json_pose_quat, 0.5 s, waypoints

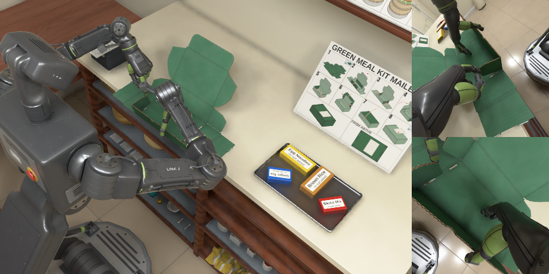R 436 -55 885, -29 -6 -95, 94 18 -30, 96, tips 16 -9 123, 21 106 124, 4 106 126, -12 107 121, -28 104 102. L 478 173 928, 2 11 -99, 0 99 11, 0, tips 33 -78 95, 29 -110 121, 5 -41 64, -10 -38 59, -22 -38 55. Base. Camera -288 -831 2084, 50 42 -76, 68 -73 5
{"right": {"position": [0.436, -0.055, 0.885], "rotation": [0.095, -0.627, -0.764, 0.119], "gripper": 0.096, "thumb": [0.016, -0.009, 0.123], "index": [0.021, 0.106, 0.124], "middle": [0.004, 0.106, 0.126], "ring": [-0.012, 0.107, 0.121], "little": [-0.028, 0.104, 0.102]}, "left": {"position": [0.478, 0.173, 0.928], "rotation": [0.010, 0.001, 0.998, 0.057], "gripper": 0.000, "thumb": [0.033, -0.078, 0.095], "index": [0.029, -0.110, 0.121], "middle": [0.005, -0.041, 0.064], "ring": [-0.010, -0.038, 0.059], "little": [-0.022, -0.038, 0.055]}, "base": [0.000, 0.000, 0.000]}

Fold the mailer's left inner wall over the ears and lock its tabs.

{"right": {"position": [0.433, -0.055, 0.876], "rotation": [0.109, -0.625, -0.761, 0.135], "thumb": [0.015, -0.008, 0.123], "middle": [0.004, 0.123, 0.122], "ring": [-0.013, 0.106, 0.122]}, "left": {"position": [0.453, 0.256, 0.921], "rotation": [0.088, -0.063, 0.991, -0.083], "thumb": [0.033, -0.077, 0.095], "middle": [0.005, -0.040, 0.064], "little": [-0.022, -0.037, 0.055]}}
